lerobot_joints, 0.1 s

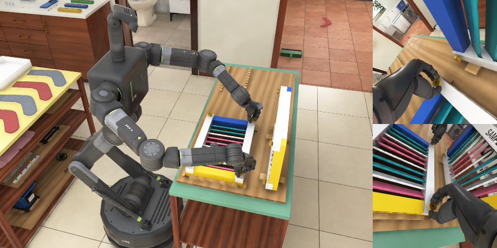R joints 75 33 -72 57 102 -65 -54, 612 -189 80, -1 0 -100, 37 93 -1, 21, tips 14 29 124, 24 65 125, 6 64 125, -10 40 66, -22 40 59. L joints 83 20 -90 69 48 -97 111, 610 191 82, 0 0 -100, -47 -88 0, 20, tips 16 -29 124, 24 -63 126, 6 -64 125, -9 -40 66, -22 -39 59. Torso joints 291. Base. Camera 703 -1222 1171, -24 74 -63, 96 28 -3
{"right_j1.pos": 75.0, "right_j2.pos": 32.8, "right_j3.pos": -72.1, "right_j4.pos": 56.5, "right_j5.pos": 102.2, "right_j6.pos": -64.7, "right_j7.pos": -53.6, "right_grip.pos": 21, "right_thumb_x.pos": 14.2, "right_thumb_y.pos": 28.6, "right_thumb_z.pos": 124.1, "right_index_x.pos": 23.6, "right_index_y.pos": 64.7, "right_index_z.pos": 125.3, "right_middle_x.pos": 6.5, "right_middle_y.pos": 63.6, "right_middle_z.pos": 125.1, "right_ring_x.pos": -9.9, "right_ring_y.pos": 40.1, "right_ring_z.pos": 65.9, "right_little_x.pos": -21.5, "right_little_y.pos": 39.6, "right_little_z.pos": 59.1, "left_j1.pos": 82.6, "left_j2.pos": 20.4, "left_j3.pos": -90.1, "left_j4.pos": 68.7, "left_j5.pos": 48.0, "left_j6.pos": -96.8, "left_j7.pos": 110.9, "left_grip.pos": 21, "left_thumb_x.pos": 15.6, "left_thumb_y.pos": -28.9, "left_thumb_z.pos": 124.3, "left_index_x.pos": 23.8, "left_index_y.pos": -63.5, "left_index_z.pos": 125.7, "left_middle_x.pos": 6.0, "left_middle_y.pos": -64.4, "left_middle_z.pos": 125.2, "left_ring_x.pos": -9.5, "left_ring_y.pos": -40.2, "left_ring_z.pos": 65.7, "left_little_x.pos": -21.6, "left_little_y.pos": -39.2, "left_little_z.pos": 59.5, "t1.pos": 290.6, "forward.pos": 0.0, "left.pos": 0.0, "turn_left.pos": 0.0}

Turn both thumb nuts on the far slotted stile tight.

{"right_j1.pos": 75.5, "right_j2.pos": 39.3, "right_j3.pos": -77.9, "right_j4.pos": 71.4, "right_j5.pos": 89.0, "right_j6.pos": -51.3, "right_j7.pos": -19.6, "right_grip.pos": 2, "right_thumb_x.pos": 18.2, "right_thumb_y.pos": 55.6, "right_thumb_z.pos": 114.1, "right_index_x.pos": 21.6, "right_index_y.pos": 52.7, "right_index_z.pos": 121.3, "right_middle_x.pos": 5.5, "right_middle_y.pos": 50.7, "right_middle_z.pos": 119.1, "right_ring_x.pos": -9.9, "right_ring_y.pos": 40.1, "right_ring_z.pos": 63.0, "right_little_x.pos": -20.7, "right_little_y.pos": 39.6, "right_little_z.pos": 56.3, "left_j1.pos": 82.8, "left_j2.pos": 27.9, "left_j3.pos": -91.5, "left_j4.pos": 79.4, "left_j5.pos": 45.5, "left_j6.pos": -85.3, "left_j7.pos": 96.3, "left_grip.pos": 3, "left_thumb_x.pos": 16.6, "left_thumb_y.pos": -46.9, "left_thumb_z.pos": 118.3, "left_index_x.pos": 21.8, "left_index_y.pos": -51.5, "left_index_z.pos": 121.7, "left_middle_x.pos": 6.0, "left_middle_y.pos": -54.4, "left_middle_z.pos": 121.3, "left_ring_x.pos": -9.5, "left_ring_y.pos": -40.2, "left_ring_z.pos": 62.8, "left_little_x.pos": -20.5, "left_little_y.pos": -39.2, "left_little_z.pos": 56.6, "t1.pos": 291.5, "forward.pos": 0.0, "left.pos": 0.0, "turn_left.pos": 0.0}
